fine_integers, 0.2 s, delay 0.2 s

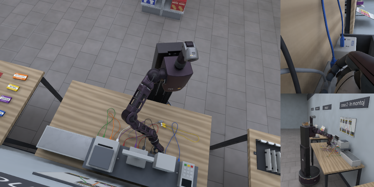R 530 -136 824, 67 -25 -70, 37 93 2, 6, tips 14 24 91, 16 49 92, 6 37 52, -8 36 47, -18 35 43. Base. Camera 631 -369 2210, -42 10 -90, 11 99 6
52982,-13556,82366,4570,23077,-1634,636,1438,2438,9106,1609,4929,9170,572,3740,5237,-847,3566,4712,-1828,3513,4262,0,0,0

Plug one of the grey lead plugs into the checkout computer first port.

52603,-13406,82545,4584,23086,-1648,2345,1239,935,9101,1389,6897,9072,572,3640,5637,-847,3366,4912,-1828,3413,4362,24,-17,-3
